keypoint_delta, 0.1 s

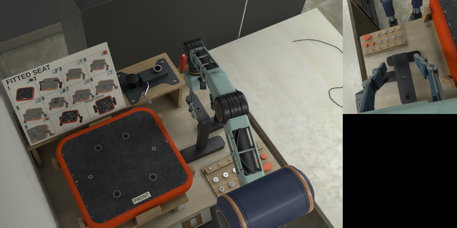R 178 1570 1022, 19 91 -36, -89 0 -46, 78. Base. Camera 1865, 3 84 54, 100 -3 0

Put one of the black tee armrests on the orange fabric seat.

R501504500499500500499500501 B500500500
